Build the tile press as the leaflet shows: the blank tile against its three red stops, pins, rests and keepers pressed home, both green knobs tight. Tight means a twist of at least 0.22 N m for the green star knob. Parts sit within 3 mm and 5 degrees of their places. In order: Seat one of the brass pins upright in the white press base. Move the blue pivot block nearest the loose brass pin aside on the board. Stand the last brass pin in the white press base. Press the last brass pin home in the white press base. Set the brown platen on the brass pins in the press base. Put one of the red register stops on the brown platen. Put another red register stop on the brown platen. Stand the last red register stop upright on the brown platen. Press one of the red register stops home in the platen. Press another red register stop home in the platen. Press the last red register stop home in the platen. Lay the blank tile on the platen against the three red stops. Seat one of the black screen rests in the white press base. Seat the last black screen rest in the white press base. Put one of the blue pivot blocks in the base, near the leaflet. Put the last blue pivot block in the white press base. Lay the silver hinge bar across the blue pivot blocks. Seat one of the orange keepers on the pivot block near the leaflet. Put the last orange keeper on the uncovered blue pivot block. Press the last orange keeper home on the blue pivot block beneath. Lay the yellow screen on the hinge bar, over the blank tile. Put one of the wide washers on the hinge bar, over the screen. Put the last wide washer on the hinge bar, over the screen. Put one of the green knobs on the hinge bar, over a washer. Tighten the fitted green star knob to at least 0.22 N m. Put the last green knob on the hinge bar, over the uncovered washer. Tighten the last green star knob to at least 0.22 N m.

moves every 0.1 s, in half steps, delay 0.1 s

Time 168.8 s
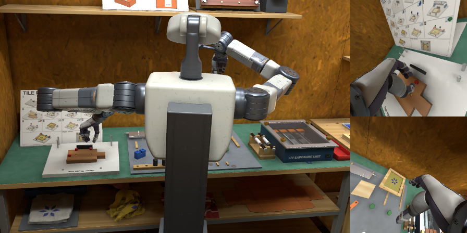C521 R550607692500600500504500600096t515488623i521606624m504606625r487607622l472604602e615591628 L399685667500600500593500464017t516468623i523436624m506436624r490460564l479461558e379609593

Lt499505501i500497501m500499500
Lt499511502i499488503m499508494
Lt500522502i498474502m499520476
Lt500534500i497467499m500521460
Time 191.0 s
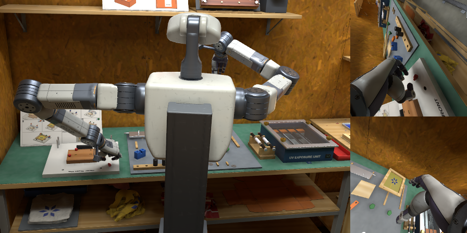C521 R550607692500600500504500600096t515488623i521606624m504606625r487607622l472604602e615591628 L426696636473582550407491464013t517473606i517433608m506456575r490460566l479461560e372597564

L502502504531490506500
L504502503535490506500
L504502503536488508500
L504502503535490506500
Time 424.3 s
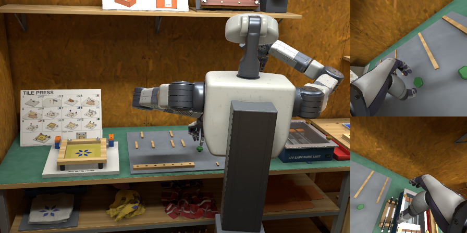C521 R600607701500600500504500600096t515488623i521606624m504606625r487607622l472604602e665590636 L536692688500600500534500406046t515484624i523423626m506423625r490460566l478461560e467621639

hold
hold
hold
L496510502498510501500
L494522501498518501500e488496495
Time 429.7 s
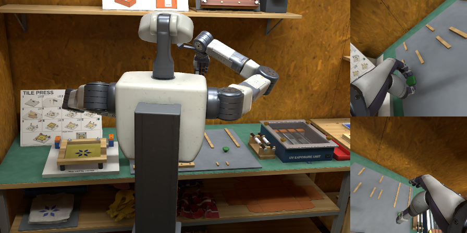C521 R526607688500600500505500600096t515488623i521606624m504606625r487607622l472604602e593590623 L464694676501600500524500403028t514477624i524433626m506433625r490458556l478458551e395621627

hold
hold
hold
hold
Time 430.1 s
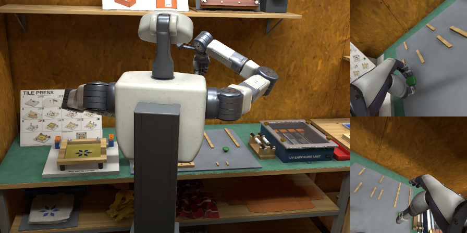C521 R528607688500600500505500600096t515488623i521606624m504606625r487607622l472604602e592590623 L464694676500600500524500403028t514477624i524433626m506433625r490458556l478458551e393621627

hold
hold
hold
hold
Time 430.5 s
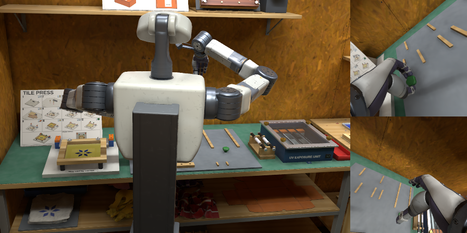C521 R526607688500600500505500600096t515488623i521606624m504606625r487607622l472604602e592590623 L463694676500600500524500403028t514477624i524433626m506433625r490458556l478458551e393621627

hold
hold
L481484499500494500500
L462468500500486500500
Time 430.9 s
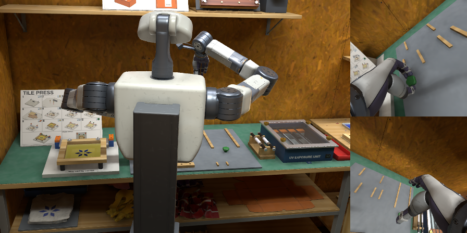C521 R527607688500600500505500600096t515488623i521606624m504606625r487607622l472604602e592590623 L463694676500600500524500403028t514477624i524433626m506433625r490458556l478458551e393621627

L435454501500478500500
L417452501500472500500
L401456500500468500500e440468468
L394464500500468500500e440468464
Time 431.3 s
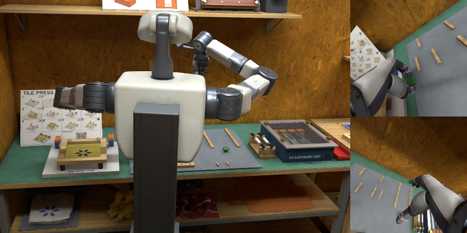C521 R527607688500600500505500600096t515488623i521606624m504606625r487607622l472604602e592590623 L450686676500600500539500408028t514477624i524433626m506433625r490458556l478458551e386618624

L387472501498468501500e440468459
L389476500498468501500
L387480501500466500500
L389484500500466500500
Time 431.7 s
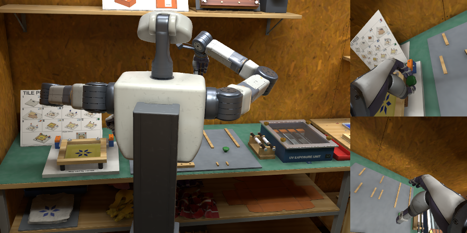C521 R527607688500600500505500600096t515488623i521606624m504606625r487607622l472604602e592590623 L429680676500600500558499418028t514477624i524433626m506433625r490458556l478458551e374612616

L386486499500468500500
L386488502499468503500e462478459
L386492502499468503500
L387494501501468502500
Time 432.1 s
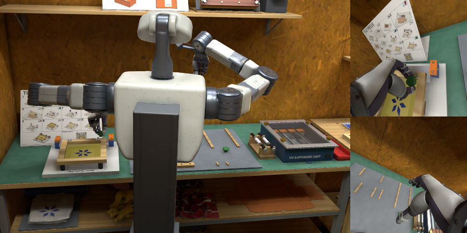C521 R527607688500600500505500600096t515488623i521606624m504606625r487607622l472604602e592590623 L407677676500600500574500433028t514477624i524433626m506433625r490458556l478458551e365609607

L388498498500468500500
L386500499500468500500
L390502502500468500500t504476493i498515496r500499500
L399506501500470500500e487490480
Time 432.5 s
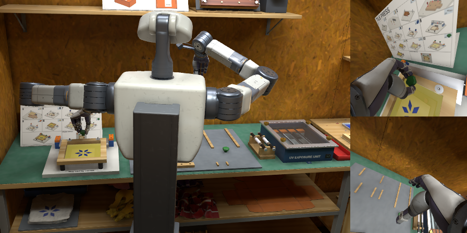C521 R527607688500600500505500600096t515488623i521606624m504606625r487607622l472604602e592590623 L385677676500600500587499450028t514477624i524433626m506433625r490458556l478458551e360606599

L419508500500476500500e491488487
L441508500501484502500e494496489
L469504501501490502500e498500496
L487504498
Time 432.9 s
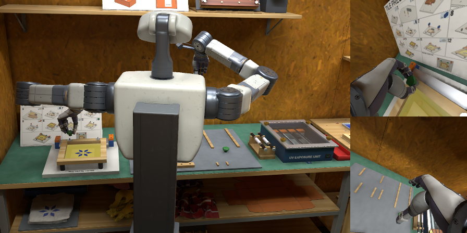C521 R527607688500600500505500600096t515488623i521606624m504606625r487607622l472604602e592590623 L371678676500600500593500464028t515477624i524433626m506434625r490457556l478458551e358605596

hold
hold
hold
L501510502498500501500
L503518501497500499500
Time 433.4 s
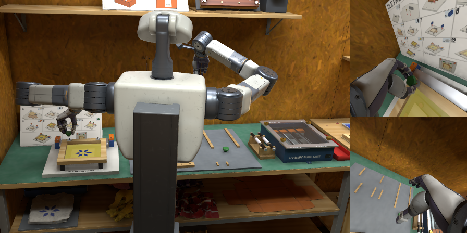C521 R527607688500600500505500600096t515488623i521606624m504606625r487607622l472604602e592590623 L370679676500600500594500465028t515477624i524433626m506434625r490457556l478458551e358605596

L502522499
L502518499
L500512500
hold
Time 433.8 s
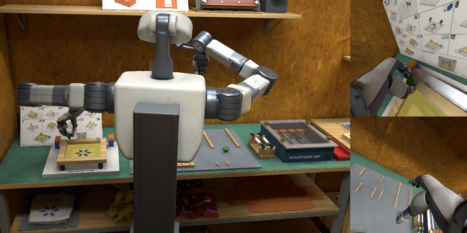C521 R527607688500600500505500600096t515488623i521606624m504606625r487607622l472604602e592590623 L370682676500600499594499465028t515477624i524433626m506434625r490457556l478458551e359606597

hold
hold
hold
L500502500503510501500
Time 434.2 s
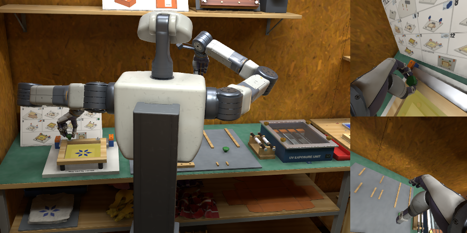C521 R527607688500600500505500600096t515488623i521606624m504606625r487607622l472604602e592590623 L370683676501600499594499465028t515477624i524433626m506434625r490457556l478458551e359606597

L500502500503520501500
L499502498503528501500t502475492m500509496
L499500498500536500500
L498502501500564500500
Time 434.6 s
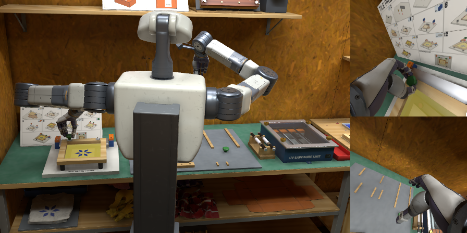C521 R527607688500600500505500600096t515488623i521606624m504606625r487607622l472604602e592590623 L370683676500600500588500453028t516477624i524433626m506434625r490457556l478458551e357606594

L500502500500592500500
L499500498500604500500
L499500498500602500500e479476448
L499502498499592498500t501476493i498515495
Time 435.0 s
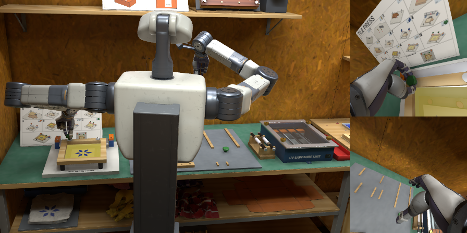C521 R527607688500600500505500600096t515488623i521606624m504606625r487607622l472604602e592590623 L370683676500600500548500412028t516477624i524433626m506434625r490457556l478458551e353603585

L499502498499576498500
L498502496500564500500
L498500496500558500500
L498500496500556500500
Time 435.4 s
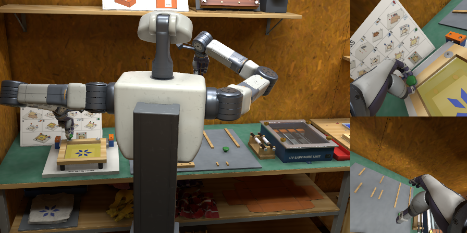C521 R527607688500600500505500600096t515488623i521606624m504606625r487607622l472604602e592591623 L370683676500600500500500400028t515476624i524433626m506433625r490457556l478458551e351600580

L496500497499556498500
L497500499499558498500
L497500499500558500500
L497500499500562500500
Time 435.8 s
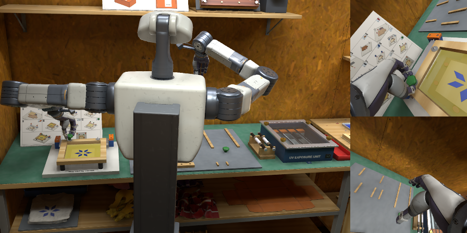C521 R527607688500600500505500600096t515488623i521606624m504606625r487607622l472604602e592591623 L370683676500600500463500407028t515476624i524433626m506433625r490457556l478458551e351601580

L497500499500576500500e515540528
L497500499499590498500
L496500497499602498500
L496500497499612498500
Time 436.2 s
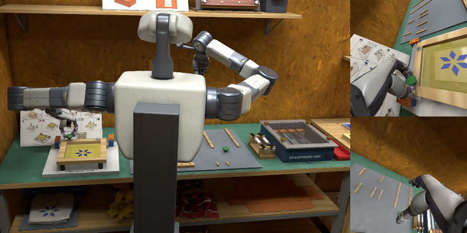C521 R527607688500600500505500600096t515488623i521606624m504606625r487607622l472604602e592590623 L370683676500600500422500437028t516476624i524432626m506433625r490457556l478458551e354607586

L496500497500620500500
L496500497498620501500t500480495i497515496m500510497
L497500499498600501500t500491498i499507498m500505498
L499500498498572501500t500501500i500499500m500500499
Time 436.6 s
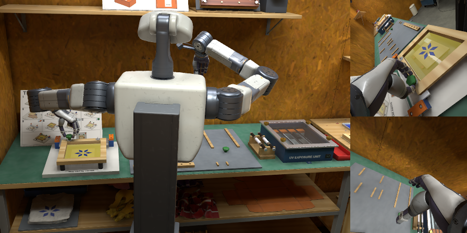C521 R527607688500600500505500600096t515488623i521606624m504606625r487607622l472604602e592590623 L371683676500600501400500509028t515476624i524432626m506432625r490457556l478458551e366614605

L499500498498532501500t501503500i500498500m500498500
L499500498498498501500t500504500i500496500m500496500
L499502498498452501500t500506500i500492500m500493501r500502502l500501501e456494455
L499502498500412500500t500504500i500494499m500493500r500501504l501502505
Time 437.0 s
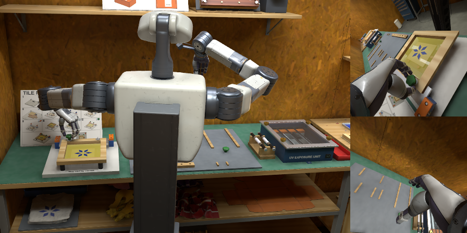C521 R527607688500600500505500600096t515488623i521606624m504606625r487607622l472604602e592590623 L370683676500600500403499525035t515479624i524428626m506429625r490457556l478458551e373615614

L499500498499384498500t500502500i500497499m500496500r500503505l500501504
L502496499501376497500m500499500r500501506l500501503
L502494499501380497500i500501500m500501500l500500502e438462390
L504496500502392499500r500499503
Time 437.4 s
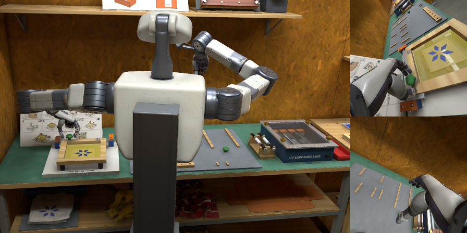C521 R526607688500600500505500600096t515488623i521606624m504606625r487607622l472604602e592591623 L370684676499600499411499454043t515482624i524424625m506424625r490460563l478460555e359612595

L503500501502404499500r500500502l500500502
L503500501502418499500r500500502
L502500499502430499500l500500502
L502498499502438499500
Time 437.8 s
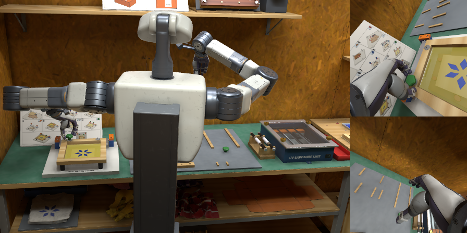C521 R527607688500600500505500600096t515488623i521606624m504606625r487607622l472604602e592590623 L370684676499600499454499411042t515482624i524424625m506424625r490460565l478460557e352605581

L503500501502440499500l501501502
L501500502500438500500l501500501
L501500502500438500500l501500501
L498500501500436500500
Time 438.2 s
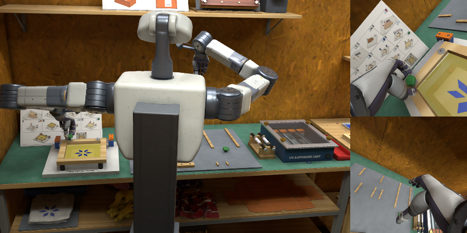C521 R527607688500600500505500600096t515488623i521606624m504606625r487607622l472604602e592590623 L371683676500600500493500400042t515482624i524424625m506424625r490460566l479461559e351603578

L498500501500434500500
L499498503500420500500
L501498502500404500500
L501500502501390502500e523528556
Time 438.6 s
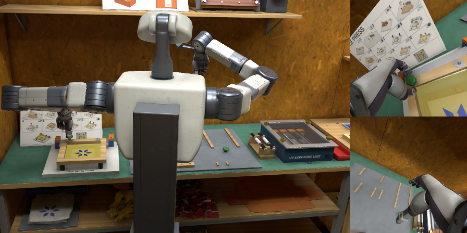C521 R527607688500600500505500600096t515488623i521606624m504606625r487607622l472604602e592590623 L371683676501600499539499408042t515482624i524424625m506424625r490460566l479461560e352604580

L501500502501382502500
L499500503501376502500
L498500501500374500500
L500502500497374499500e561540590
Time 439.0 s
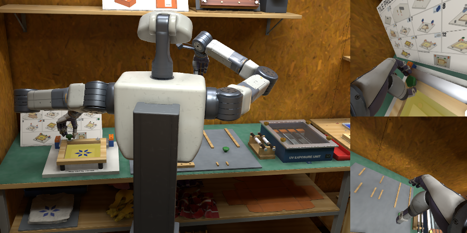C521 R527607688500600500505500600096t515488623i521606624m504606625r487607622l472604602e592590623 L370683676500600501593500463042t515482624i524424625m506424625r490460566l479461560e357611592

L502500499497374499500t500499500i499501500m500501500
L503500501497394499500t500495500i499505500m500505500
L504500498497424499500
L501500497498458501500t500496500i500504500m500505500
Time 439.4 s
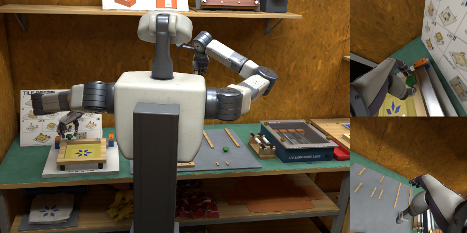C521 R527607688500600500505500600096t515488623i521606624m504606625r487607622l472604602e592591623 L370683676500600501593500537037t515480624i523427625m506427625r490460566l479461560e368618607

L501500497498482501500t500496500i500504500m500505500
Lt500501500i500504500m500505500
Li500504500m500500499
Lt500494499i500501500m500502499
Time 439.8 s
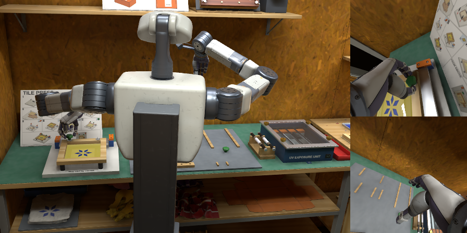C521 R527607688500600500505500600096t515488623i521606624m504606625r487607622l472604602e592590623 L370683676500600500587500549032t515479624i523431625m506431626r490460566l479461560e372620610

L501500502500502500500t501484497i500505499m500506498r500500498l500500498
L501500502500512500500t502478495i499509498m500510497r500500497
L498500501500530500500t501484496i499508497m500509497l501500497
L497500499500566500500t501484496i499510497m499511497r500500497e462478461
L498500501500598500500t501483496r500500497l501500498
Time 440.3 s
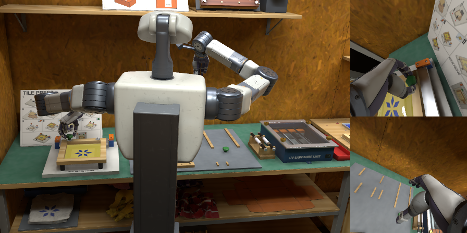C521 R527607688500600500505500600096t515488623i521606624m504606625r487607622l472604602e592591623 L371683676500600500591500541029t515476624i524432625m507431625r490460563l479460557e371619609

L500500500500614500500l500500498
L499500498500618500500t501479494i498510497m500510496r500500497l500500498
L499500498499620498500t501477493i498511497m500511496l500500498
L500500500499620498500t501476493r500500497l500500498
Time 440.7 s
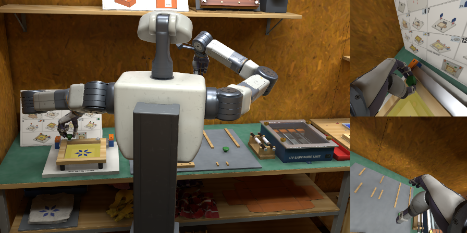C521 R527607688500600500505500600096t515488623i521606624m504606625r487607622l472604602e592590623 L370683676500600500596500473028t516476624i524433625m506433625r490460560l479460555e360613597

L501500497502618499500t500476493i499512497l500499498
L501500497502614499500r499499498l500499498
L501500497502600499500e480464454
L500500500499584498500
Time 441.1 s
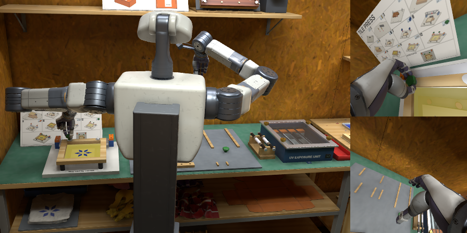C521 R527607688500600500505500600096t515488623i521606624m504606625r487607622l472604602e592590623 L371683676500600499549500413028t516476624i524432625m506432625r490460558l479460552e353606582

L500502500499574498500m500512495r500499499l500499499
L500500500501568497500
L499500498502564499500
L497500499500562500500r500498499
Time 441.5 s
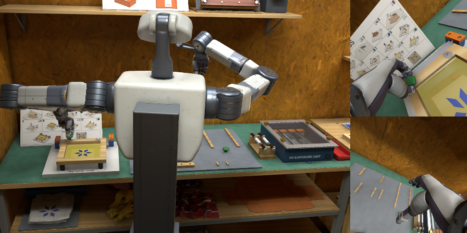C521 R527607688500600500505500600096t515488623i521606624m504606625r487607622l472604602e592590623 L371683676500600499499499400028t515475624i524432625m506432625r490459556l478459551e351602578

L498500501500562500500
L498500501500566500500
L500500500500568500500
L500500500499572498500e515538528
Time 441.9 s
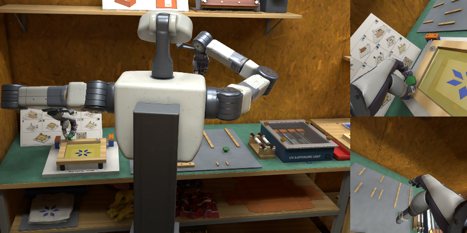C521 R527607688500600500505500600096t515488623i521606624m504606625r487607622l472604602e592590623 L371683676499600500459500409028t516475624i524432625m506432625r490457556l478458551e352604580

L498500501499584498500
L498500501500602500500
L498500501500614500500
L500500500500618500500t500478494i498512497
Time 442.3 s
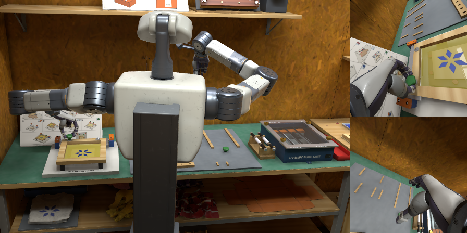C521 R527607688500600500505500600096t515488623i521606624m504606625r487607622l472604602e592590623 L371683676500600500417500445028t516475624i524432625m506432625r490457556l478458551e356612589

L500500500500602500500t500489498i499506499m500506499
L500500500498574501500t500501500i500499500m500499500
Lt500502500i500497500m500498500
L500500500498500501500t499504500i500496500m500496500
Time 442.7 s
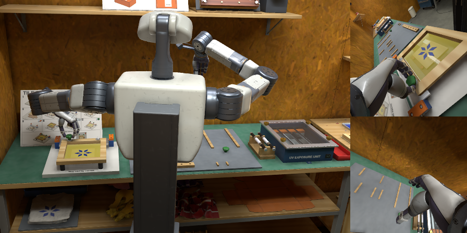C521 R527607688500600500505500600096t515488623i521606624m504606625r487607622l472604602e592590623 L371683676501600501400501507030t516477625i524432625m506432626r490457556l478458551e368617607

L497502499499458503500t499505500i500494500m500493500r500502502l500501502
L497502499499418503500t499505500r500501504l500501503e437486416
L496500497500392500500t499502500r500503505l501503504
L501498497502382499500m501499500r500501506l501501505
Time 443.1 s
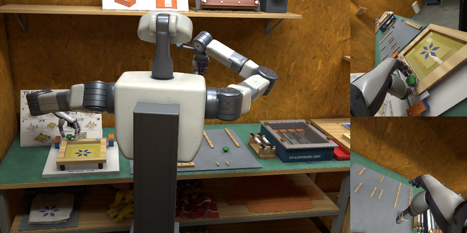C521 R527607688500600500505500600096t515488623i521606624m504606625r487607622l472604602e592591623 L370684676499600500401499487041t516482625i524426625m506425625r490458558l478459552e364616601

L501498497502388499500
L503496501502402499500r500500504l500500503
L503498501502414499500
L503500501502424499500r500500502l500500502
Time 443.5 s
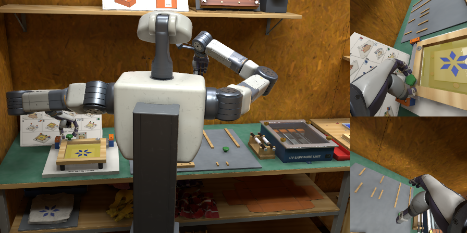C521 R527607688500600500505500600096t515488623i521606624m504606625r487607622l472604602e592591623 L370684676499600499435499424042t515482625i524425625m507424625r490460564l479460557e353609583

L500500500502432499500
L500500500500436500500
L500500500500436500500
L503500501500432500500
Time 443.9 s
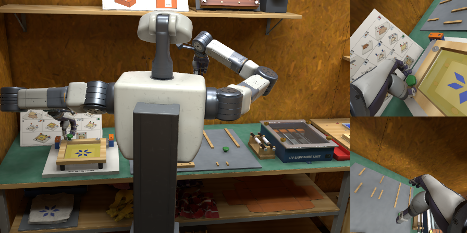C521 R527607688500600500505500600096t515488623i521606624m504606625r487607622l472604602e592591623 L370684676500600499476499403042t515482625i524425625m507424625r490460566l478461559e351605578

L501500502500430500500
L499500503500426500500
L498500501502414499500
L498498501503398501500
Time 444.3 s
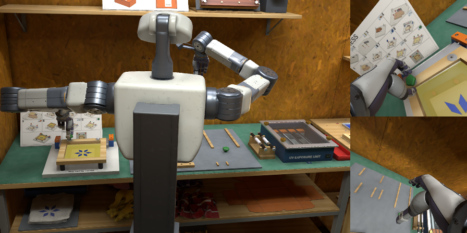C521 R527607688500600500505500600096t515488623i521606624m504606625r487607622l472604602e592591623 L371684676500600499522499402042t515482625i524425625m507424625r490460566l478461559e351606578

L499498503501386502500e526538558
L499500503500382500500
L499500503498382501500
L500500500498380501500
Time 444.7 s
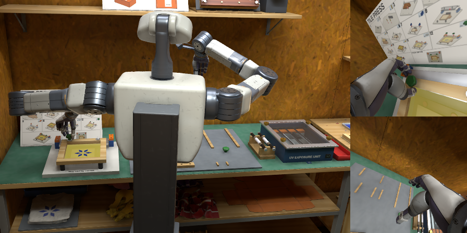C521 R527607688500600500505500600096t515488623i521606624m504606625r487607622l472604602e592591623 L370683676501600501580500440042t515482625i524425625m507424625r490460566l478461559e356613588

L502500499498380501500e562544583
L502502499498380501500t500498500i500501500m500501500
L502500499497398499500t500494500i500505500m500505500
L502502499497424499500
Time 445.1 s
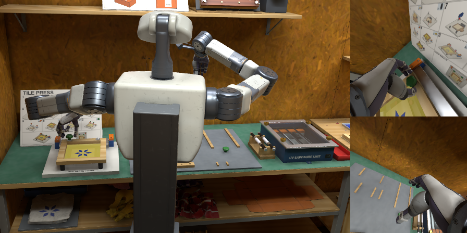C521 R527607688500600500505500600096t515488623i521606624m504606625r487607622l472604602e592590623 L370683676500600501599500515042t515482625i524425625m507424625r490460566l478461559e367621603

L502502499497458499500t500495500i500505500m500505500
Lt500500499i500505500m500505500
L499500498500496500500t500501500i500505500m500505500
Lt501494499i499502499m500502499
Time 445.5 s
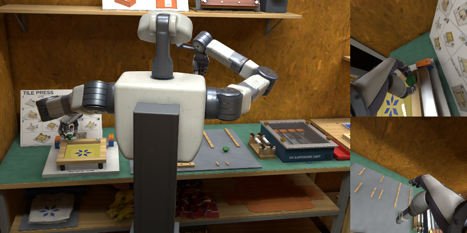C521 R527607688500600500505500600096t515488623i521606624m504606625r487607622l472604602e592590623 L371684676500600500587500549032t515477625i524430626m507430626r490460566l478461559e373624609

Lt502483497i499505499m499505498r500500498l501500498
L501500502500504500500t502474493i498508497m499508496r500500497
L500498500500512500500t502475492i499510497m499510496l501500497
L497498499500530500500t502475493i498513497m500512496r500500497e480486483
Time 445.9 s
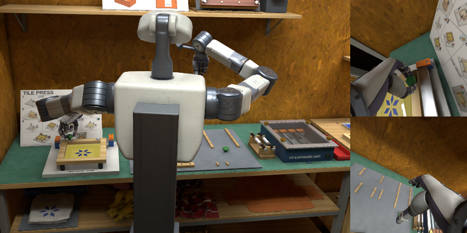C521 R527607688500600500505500600096t515488623i521606624m504606625r487607622l472604602e592590623 L371684676500600500588500548029t515475624i524431625m506431625r490460564l479460558e373624609

L497498499500564500500t502476493r500500497l500500498
L497498499500596500500l500500498
L499500498500614500500r500500497l500500498
L499500498500620500500
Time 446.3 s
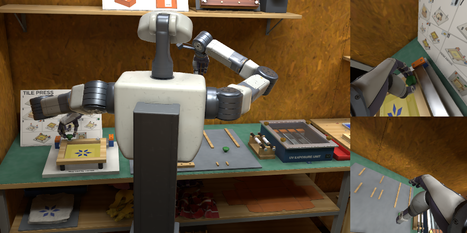C521 R527607688500600500505500600096t515488623i521606624m504606625r487607622l472604602e592590623 L371684676500600500599500513028t515475624i523432625m506432625r490460561l479460555e367621603

L499500498500620500500r500499497l500499498e441448418
L499500498500622500500
L500500500502620499500
L499500498501618497500t501475492r499499498l500499498
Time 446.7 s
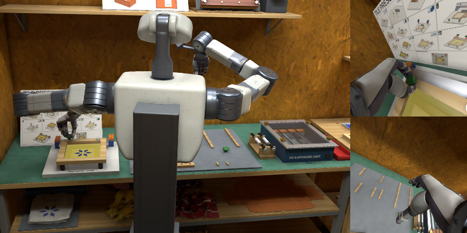C521 R527607688500600500505500600096t515488623i521606624m504606625r487607622l472604602e592591623 L371684676500600500579500439028t515475624i523432626m506432625r490459558l479460553e356613588

L499500498499602498500
L499500498500588500500
L500500500502578499500r500498499e493474486
L499500498502572499500
